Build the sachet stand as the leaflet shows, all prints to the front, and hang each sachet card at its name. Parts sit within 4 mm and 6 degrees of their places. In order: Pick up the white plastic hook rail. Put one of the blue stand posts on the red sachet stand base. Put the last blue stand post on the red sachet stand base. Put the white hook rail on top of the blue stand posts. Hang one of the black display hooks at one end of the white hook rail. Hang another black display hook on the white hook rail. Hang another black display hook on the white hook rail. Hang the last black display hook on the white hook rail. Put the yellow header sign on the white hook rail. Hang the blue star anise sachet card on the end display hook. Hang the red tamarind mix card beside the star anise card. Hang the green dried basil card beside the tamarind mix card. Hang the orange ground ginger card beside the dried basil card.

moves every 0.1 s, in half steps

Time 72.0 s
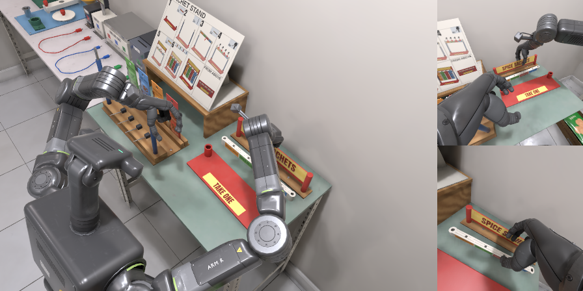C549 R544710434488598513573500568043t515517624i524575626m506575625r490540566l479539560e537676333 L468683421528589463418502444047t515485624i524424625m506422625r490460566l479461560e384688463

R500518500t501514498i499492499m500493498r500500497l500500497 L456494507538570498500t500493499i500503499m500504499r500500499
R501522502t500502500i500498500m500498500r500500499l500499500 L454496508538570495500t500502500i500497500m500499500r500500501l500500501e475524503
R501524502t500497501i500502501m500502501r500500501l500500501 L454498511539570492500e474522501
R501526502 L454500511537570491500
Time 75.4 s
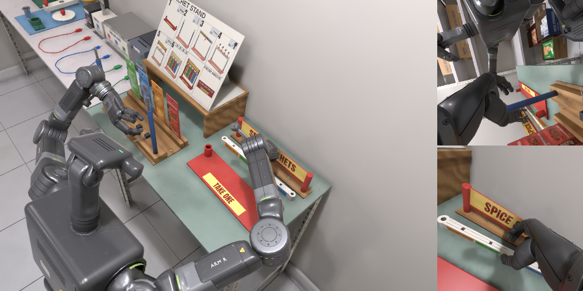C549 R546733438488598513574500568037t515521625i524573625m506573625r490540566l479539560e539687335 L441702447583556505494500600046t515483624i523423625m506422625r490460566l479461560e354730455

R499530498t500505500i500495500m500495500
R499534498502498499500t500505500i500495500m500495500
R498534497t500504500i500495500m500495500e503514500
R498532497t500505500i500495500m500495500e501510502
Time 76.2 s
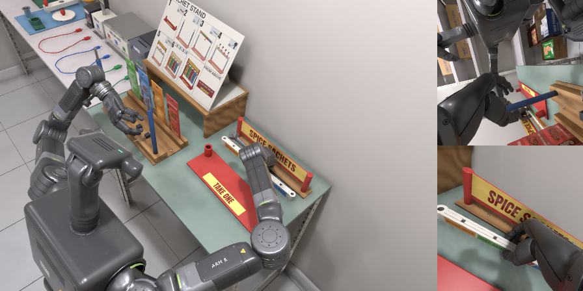C549 R546743438489598513573499568018t515530625i524563626m506563626r490540566l479539560e540691336 L441703447583556505494500600046t515483624i523423625m506422625r490460566l479461560e354730454

Rt502514495i499494498m500495497r500500497l500500497
Rt502518494i499492497m500492496l501500497
Rm500493497r500500497
Rr500500497l501501498
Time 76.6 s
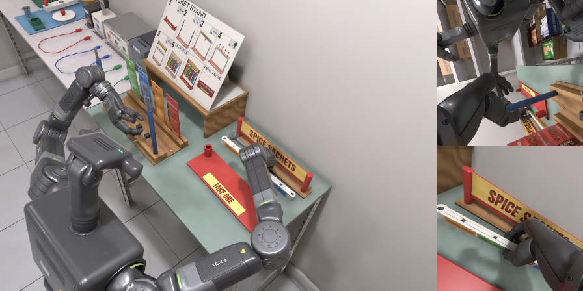C549 R546743438489598513573499568015t515532624i524562625m506562625r490540563l479539557e540691335 L441703447583556505494500600046t515483624i523423625m506422625r490460566l479461560e354730454

R500484497l501500498
R500464497r500500497l500500498
R506438484r500500497l500500498
R516422460498500501500
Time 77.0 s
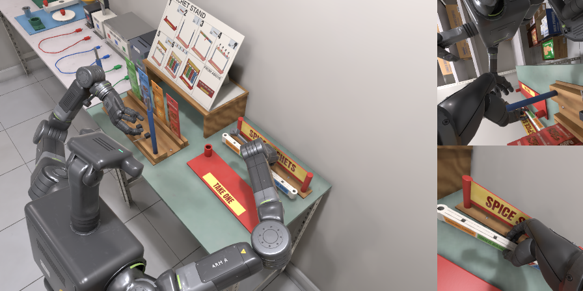C549 R546738438488598513573500568015t515532624i524562625m506562625r490540560l479540554e540689335 L441703447583556505494500600046t515483624i523423625m506422625r490460566l479461560e354730454

R534414430497502500500r500501497l500501498e511464443
R553418409496502501500e514464422
R572426398496504501500 L500498497
R583432400t502516495r500501499l500501498
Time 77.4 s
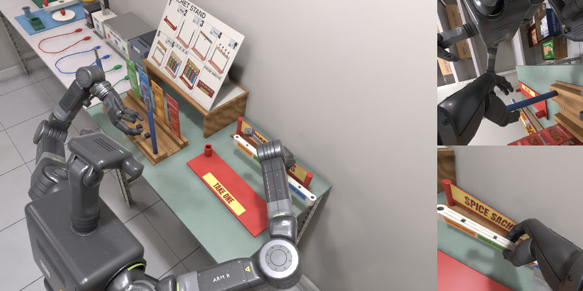C549 R555723422489599511574501567015t515532624i524562625m506562625r490541557l478541552e543682321 L441703447583556505494500600046t515483624i523423625m506422625r490460566l479461560e354730455

R591432407
R593432410498502501500e501490443
R595432413500504500500r499502499e500488451
R597432412e498488460
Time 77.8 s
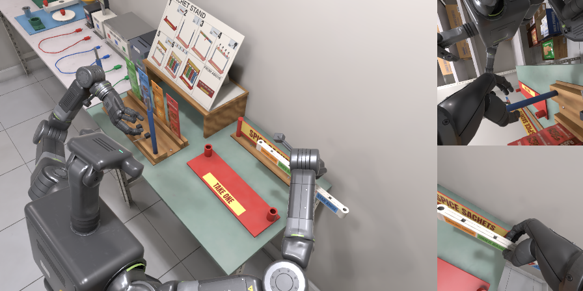C549 R576708403488599511576502566015t516532624i524562625m506562625r490543556l478542551e544681308 L441702447583556505494500600046t515483624i523423625m506422625r490460566l479461560e354730454

R599434411502504499500
R596436410502504499500
R589438415502504499500
R583440417503502498500
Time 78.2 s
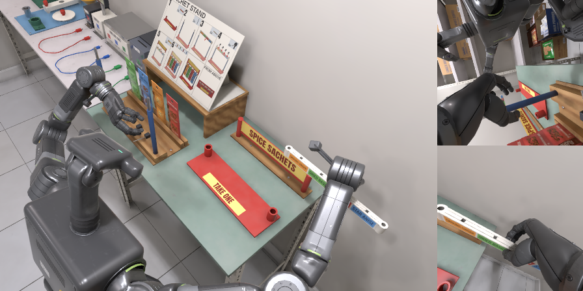C549 R592698388489599512577501564015t516532624i524562625m506562625r490543556l478542551e544680302 L441703447583556505494500600046t515483624i523423625m506422625r490460566l479461560e354730454

R566450431504502499500
R548464447
R529478468
R511488485
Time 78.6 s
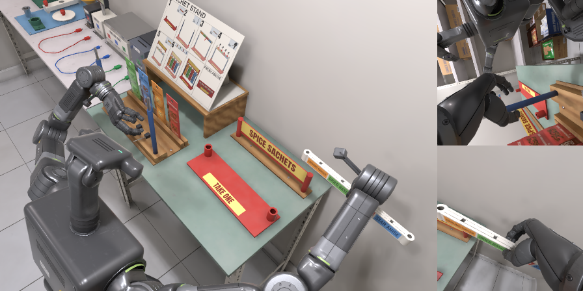C549 R603691377489598514577500563015t516532624i524562625m506562625r490543556l478542551e543678302 L441702447583556505494500600046t515483624i523423625m506422625r490460566l479461560e354730454

hold
hold
hold
hold
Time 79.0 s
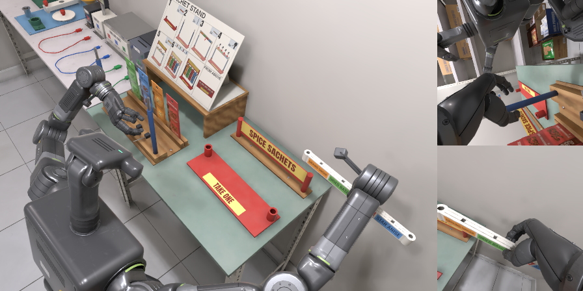C549 R603691377489598514577500563015t516532624i524562625m506562625r490543556l478542551e543678302 L441702447583556505494500600046t515483624i523423625m506422625r490460566l479461560e354730454

hold
R496496501
Re496492501
hold
hold
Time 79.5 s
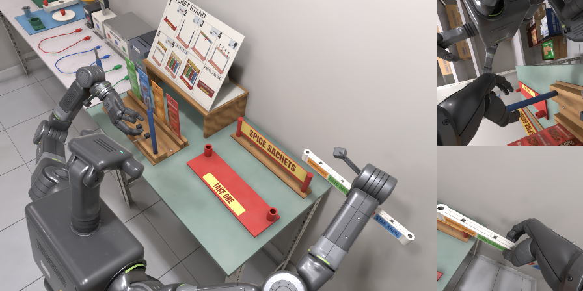C549 R603691377489598514577500563015t516532624i524562625m506562625r490543556l478542551e543677302 L441703447583556505494500600046t515483624i523423625m506422625r490460566l479461560e355730455

hold
hold
Rl501499502
hold
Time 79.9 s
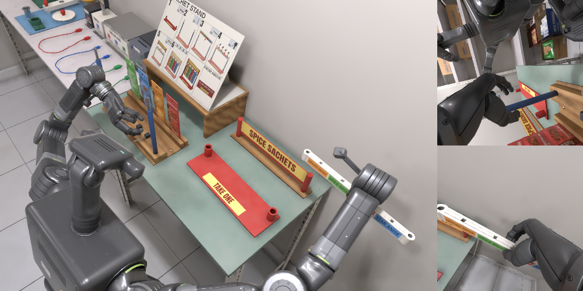C549 R603690377489598514577500563015t516532624i524562625m506562625r490543556l478541551e543677302 L441702447583556505494500600046t515483624i523423625m506422625r490460566l479461560e355730455

hold
Rl501499501
Rl501499501
Rl501499501
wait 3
L510506500t500495500i500504500m500504500
L522514499
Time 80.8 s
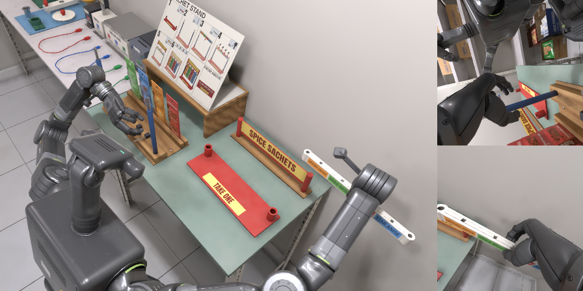C549 R603691377489598514577500563015t516532624i524562625m506562625r490543556l479540553e543677302 L441703447583556505494500600044t515482624i523424625m506423625r490460566l479461560e355730455

L530520501m500504500
L533522501t500496500i500504500m500504500
L531522503m500504500
L527518500t500497500i500503500m500504500
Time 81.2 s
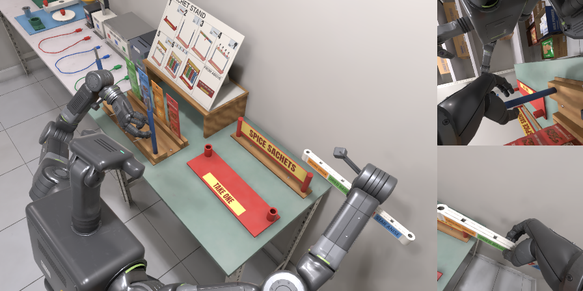C549 R603691377489598514577500563015t516532624i524562625m506562625r490543556l479540553e543677302 L447707447583556505494500600034t515478624i523428625m506428625r490460566l479461560e359733456

L514510500t500497500i500503500m500504500
Lt500497500i500503500m500504500
L499498498t500497500i500503500m500504500
L499498498t500497500i500503500m500504500
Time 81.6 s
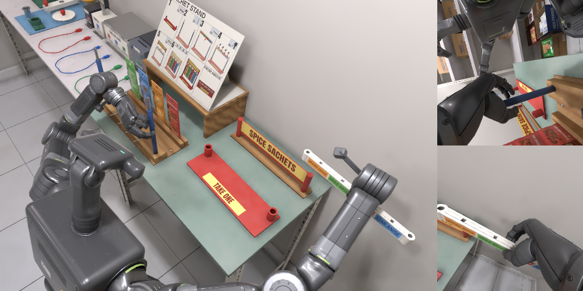C549 R603691377489598514577500563015t516532624i524562625m506562625r490543556l479540553e543677302 L450709448583556505494500600027t515474624i523432625m506433625r490460566l479461560e360734456

Lt500497500i500503500m500504500
Lt499496500i500503500m500504500
Li500503500m500504500
Lt500496500i500503500m500504500
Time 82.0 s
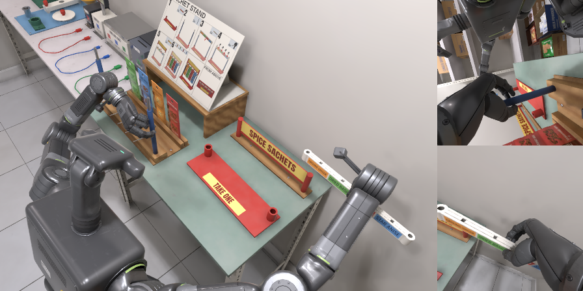C549 R603691377489598514577500563015t516532624i524562625m506562625r490543556l479540553e543677302 L450709448583556505494500600017t515470624i523436625m506439625r490460566l479461560e360734456

Lt500496500i500503500m500504500
Lt500501500i500503500m500502500
Li500504500m500499500
hold
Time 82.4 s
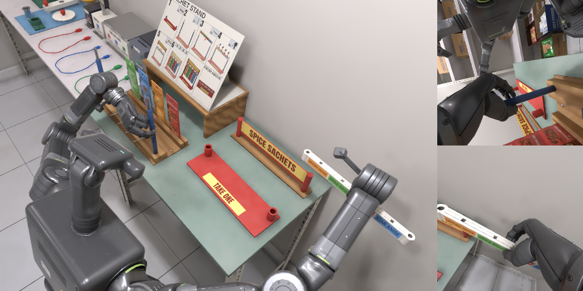C549 R603691377489598514577500563015t516532624i524562625m506562625r490543556l479540553e543677302 L450709448583556505494500600015t515470625i523439625m506440625r490460566l479461560e360734456

Lt500497500i500499500m500501500
L497494500t501491498i500500499m500504499r500500499l500500499
L497478500t501486497i499503499m500506498r500500497l500500497
L499456498t501485496i499507498m500507497l501500497
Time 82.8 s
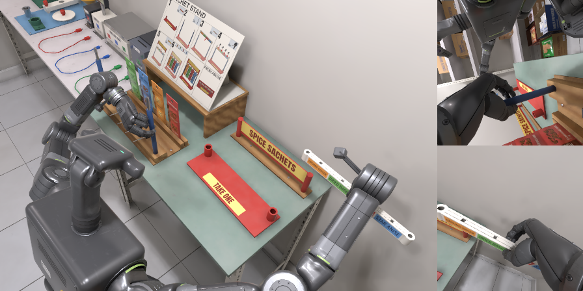C549 R603691377489598514577500563015t516532624i524562625m506562625r490543556l479540553e543677302 L450708448583556505494500600013t515468624i524439625m506441625r490460565l478460559e361733456

L504432495t501487496r500500497
L515420490500502500500i499509497m500508496r500500497l501499498e552454525
L552434476499504498500l501500498e577462526
L590460458496506498500m499508497r500500497l500500498e601478522
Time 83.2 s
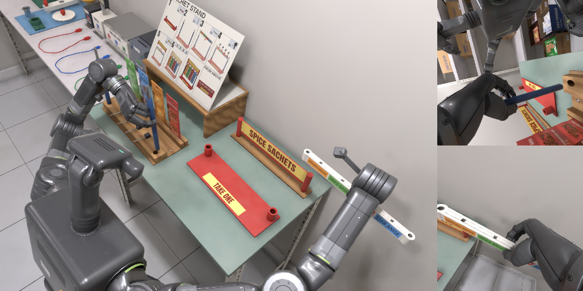C549 R603690377489598514577500563015t516532624i524562625m506562625r490543556l479540553e542676302 L452696447583556504495500600012t515467624i524440625m507441625r490460562l479460556e370725461

L619482443493506497500i499507498r500500497l500500498e616492516
L624484440493506497500
L620484435494506499500t501486496r500499497l500499498
L616484433497506500500
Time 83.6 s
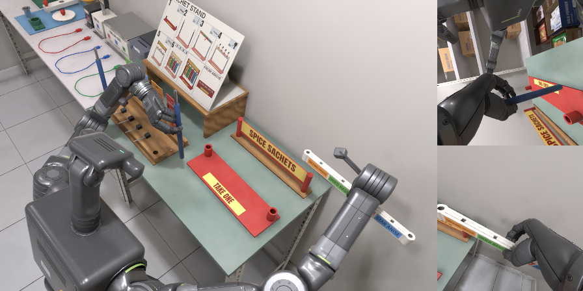C549 R603691377489598514577500563015t516532624i524562625m506562625r490543556l479540553e543677302 L478692435583556498500504600012t515468624i524440625m506442625r490460558l479460553e393723463

L616486428
L616488428499504498500r499499499l500499498
L615488427e602474472
L615488427499502498500e601470466
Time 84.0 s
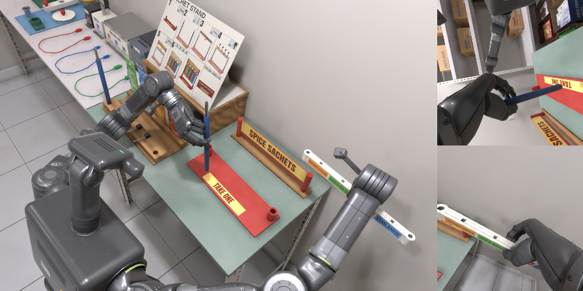C549 R603691377489598514577500563015t516532624i524562625m506562625r490543556l479540553e543677302 L501690421582556495503505600012t515468624i524440625m506442625r490459556l478458551e415718459

L612490426r500498499e596468459
L613492425500500500500e598470451
L613492425e595466443
L612494423502498499500e591466438
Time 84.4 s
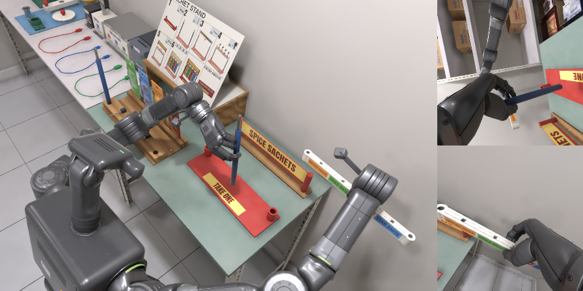C549 R603691377489598514577500563015t516532624i524562625m506562625r490543556l479540553e543677302 L523689406582557495503505600012t515468624i524440625m506442625r490457556l478458551e434712450

L610496423503498498500e585464433
L605498423505496497500e577462429
L599496428505496497500e562448435
L586498435505494497500e544438444
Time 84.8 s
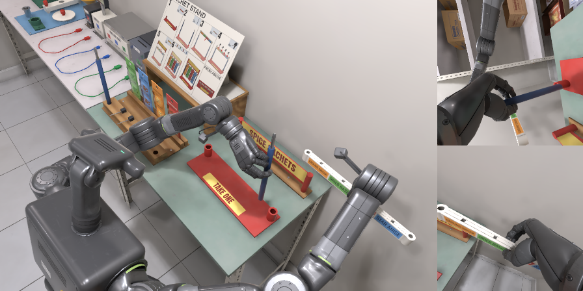C549 R603691377489598514577500563015t516532624i524562625m506562625r490543556l479540553e542676302 L545688391582557498501502600012t515468624i524440625m506442625r490457556l478458550e448703437

L559510456e525452466
L534520476502498496500e510476483
L511518495
hold
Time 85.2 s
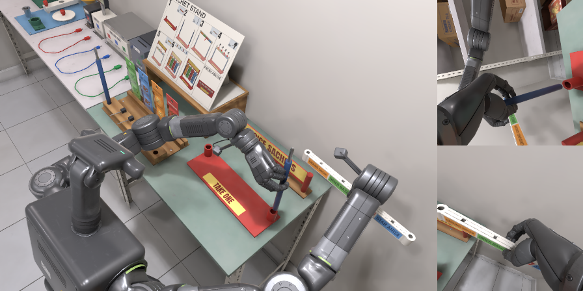C549 R603691377489598514577500563015t516532624i524562625m506562625r490543556l479540553e542677302 L554691385583556500500500600012t515468624i524440625m506442625r490457556l478458550e451696433

L496498501
Lt500487496
hold
hold
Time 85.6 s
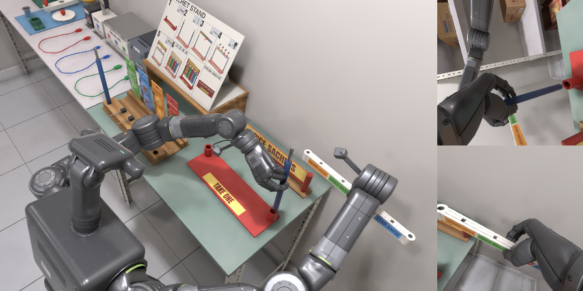C549 R603691377489598514577500563015t516532624i524562625m506562625r490543556l479540553e542677302 L554692385583556500500500600012t515468624i524440625m506442625r490457556l478458550e451697433

hold
L492496503
hold
hold
hold
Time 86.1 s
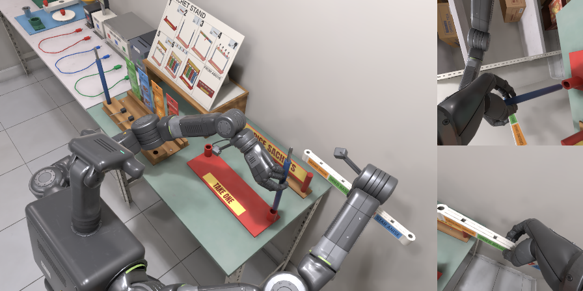C549 R603691377489598514577500563015t516532624i524562625m506562625r490543556l479540553e542677302 L553692385583556500500500600012t515468624i524440625m506442625r490457556l478458550e451697433

Ll501501502
hold
hold
Ll501501501
hold
Ll501501501
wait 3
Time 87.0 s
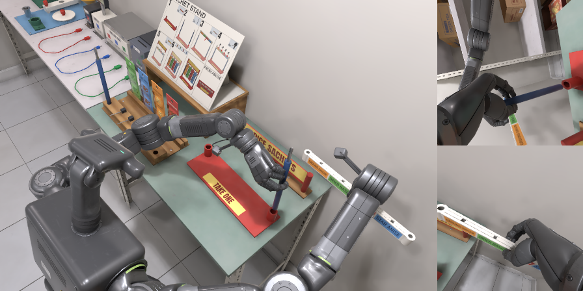C549 R603691377489598514577500563015t516532624i524562625m506562625r490543556l479540553e542677302 L553692385583556500500500600012t515468624i524440625m506442625r490457556l479460553e451697433

L497506500500498503500
L500516500499498506500e500494497
L500520500e500492500
L500516503e500494503
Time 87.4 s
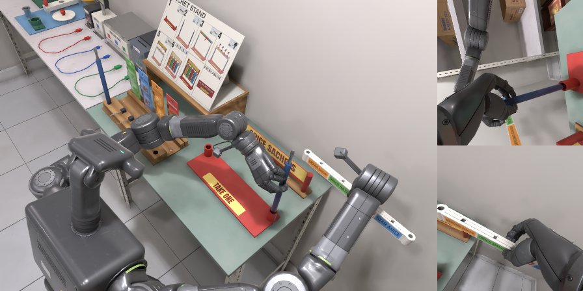C549 R603691377489598514577500563015t516532624i524562625m506562625r490543556l479540553e542676302 L554695385581558501499500600012t515468624i524440625m506442625r490457556l479460553e450696434

L497516500e498500504
L497514500500500500500e497500502
L494508499
L496502501
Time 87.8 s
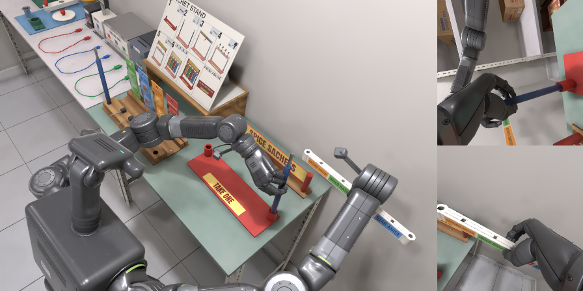C549 R603690377489598514577500563015t516532624i524562625m506562625r490543556l479540553e542676302 L554698385581558501499500600012t515468624i524440625m506442625r490457556l479460553e449696435

hold
hold
hold
L494516499e498502504
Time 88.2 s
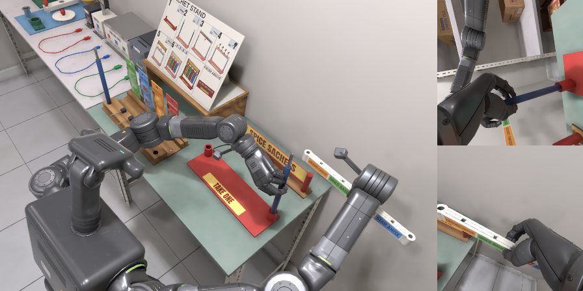C549 R603691377489598514577500563015t516532624i524562625m506562625r490543556l479540553e542676302 L554698385581558501499500600012t515468624i524440625m506442625r490457556l479460553e450696435

L494534499e494504509
L496548501e494514512
L497542500
L497528500
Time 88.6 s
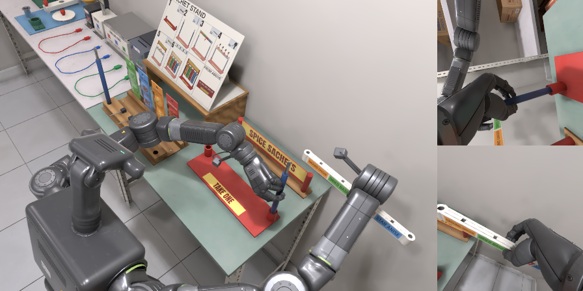C549 R603691377489598514577500563015t516532624i524562625m506562625r490543556l479540553e543677302 L554707385581558501499500600012t515468624i524440625m506442625r490457556l479460553e448698437

hold
hold
hold
L496498501
Lt500493498i499503499m500504498l500501501
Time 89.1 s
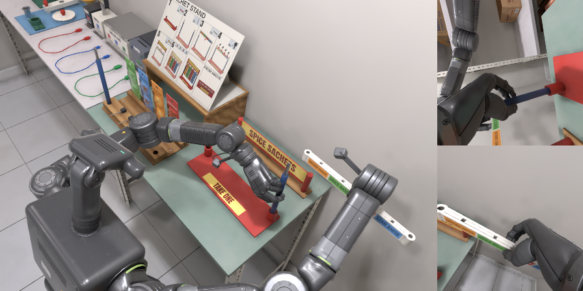C549 R603691377489598514577500563015t516532624i524562625m506562625r490543556l479540553e543677302 L554707385581558501499500600012t515468624i524440625m506442625r490457556l479460553e448699437

Lt501500500i500501500m500501500l500500501
L494496499t500501500i500499500m500499500l500499500
Lt500501500i500498500m500498500l500499500
Lt500501500i500497500m500497500
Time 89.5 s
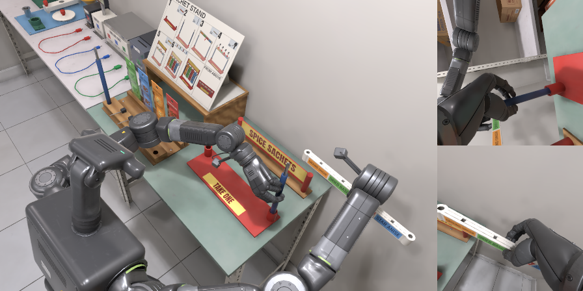C549 R603691377489598514577500563015t516532624i524562625m506562625r490543556l479540553e543677302 L553707385581558501499500600016t515470625i524438625m506440626r490457556l478460553e448699438

Lt500502500i500497500m500497500
Lt500508500i500492500m500490500r500502503l501501502
L494496499t500513500i500487500m500486500r500501503l501502503
L486490500i500488500m500487500r500502507
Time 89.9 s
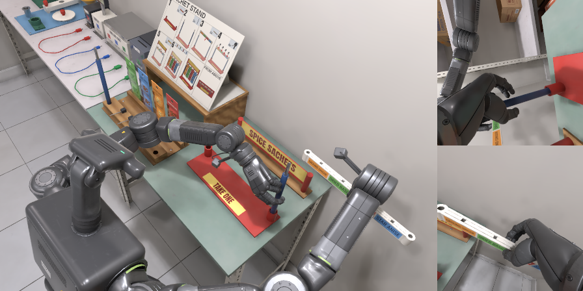C549 R603691377489598514577500563015t516532624i524562625m506562625r490543556l479540553e543677302 L553707385581558501499500600032t515477625i524430625m506431626r490458558l479461555e448699438

L470478499r500500504l500500502
L449466507500498500500r500500502l501500502
L426458520498496501500r500500502
L409462545496492501500l501500502e428484561
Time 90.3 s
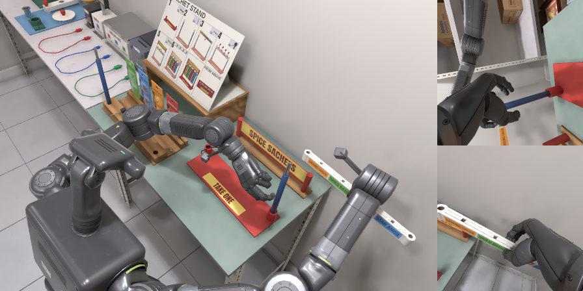C549 R603691377489598514577500563015t516532624i524562625m506562625r490543556l479540553e543677302 L543701388581558502497501600045t515483624i524423625m506423626r490459563l479462557e442696443

L400472570493488500500r500500502e409498569
L397482587490484500500r500500502e395506569
L395488594491482501500l500499501e386512563
L395490594493482500500r500501501e382510554
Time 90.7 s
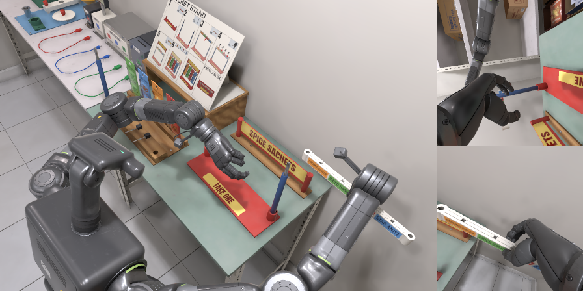C549 R603691377489598514577500563015t516532624i524562625m506562625r490543556l479540553e543677302 L523698404581558508486506599046t515484625i524423625m506423626r490459565l479461559e422696457

L395492591496480501500r500501501e382512544
L394494592496478501500e378512535
L394496589496476501500e374512525
L394496589497474500500e373510514
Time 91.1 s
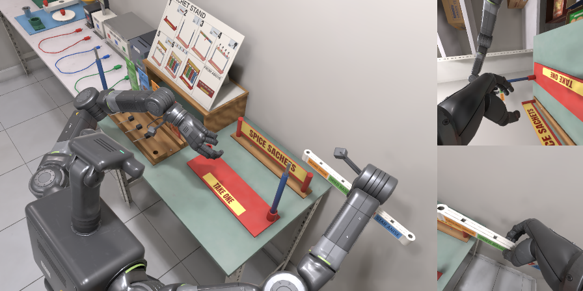C549 R603691377489598514577500563015t516532624i524562625m506562625r490543556l479540553e543677302 L506697420580558516474509596046t515484625i524423625m506423626r490460566l479461559e397698464

L393498588500472500500e373510504
L392500586501472502500e373510494
L392502583501472502500e376510484
L392500583501470502500e378512476
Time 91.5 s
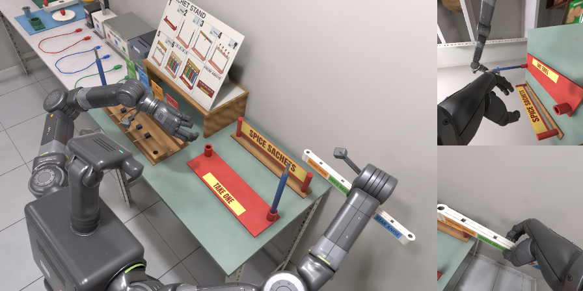C549 R603691377489598514577500563015t516532624i524562625m506562625r490543556l479540553e543677302 L485697438575558531456509590045t515484625i524423625m506423626r490460566l479461559e372700463

L391502584501468502500e381512466
L389502583501468502500e384508457
L390502580501470502500
L389504578502468503500
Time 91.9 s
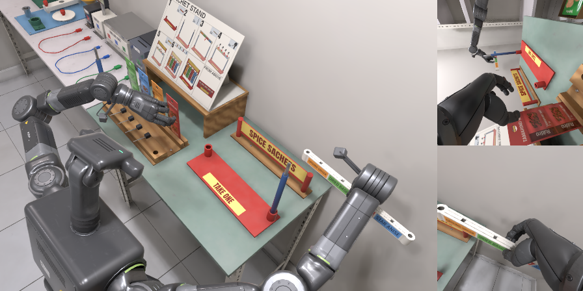C549 R603690377489598514577500563015t516532624i524562625m506562625r490543556l479540553e543677302 L461698457565558548437508577045t515484625i524423625m506423626r490460566l479461559e348702455

L390504577502468503500
L389502576502468503500
L388502574502468503500
L385502573504468502500
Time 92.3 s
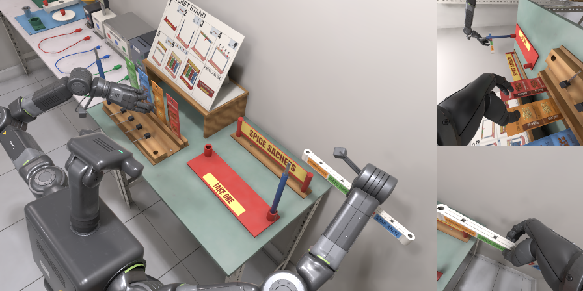C549 R603691377489598514577500563015t516532624i524562625m506562625r490543556l479540553e543677302 L439699472552559562421505562045t515484625i524423625m506423626r490460566l479461559e331703443

L386502571504470502500
L382500569504470502500e447506435
L381500564502470503500e455512439
L378496564504468502500
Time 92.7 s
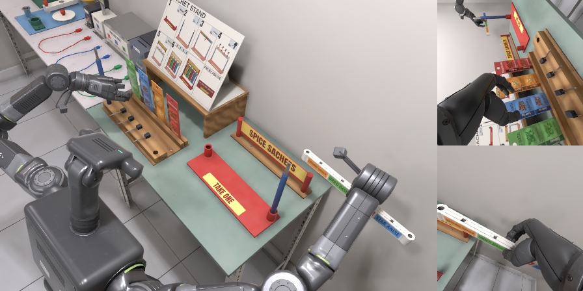C549 R603691377489598514577500563015t516532624i524562625m506562625r490543556l479540553e543677302 L416700486538558572411503545045t515484625i524423625m506423626r490460566l479461559e319705429

L377496562504470502500
L384496557505472504500
L394500555505474504500
L422508553502480503500
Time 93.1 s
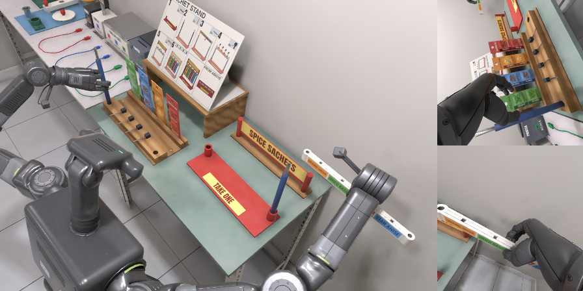C549 R603690377489598514577500563015t516532624i524562625m506562625r490543556l479540553e543677302 L393700498523556579404501528045t515484625i524423625m506423626r490460566l479461559e313706419

L460516548501488502500
L488516535
hold
L501500502
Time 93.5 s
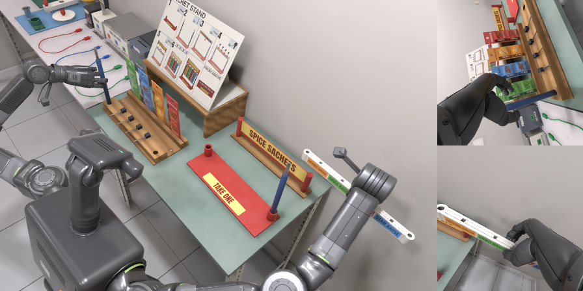C549 R603691377489598514577500563015t516532624i524562625m506562625r490543556l479540553e543677302 L390703504521556580403500525045t515484625i524423625m506423626r490460566l479461559e313705419

hold
hold
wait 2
L500498497
L502496496
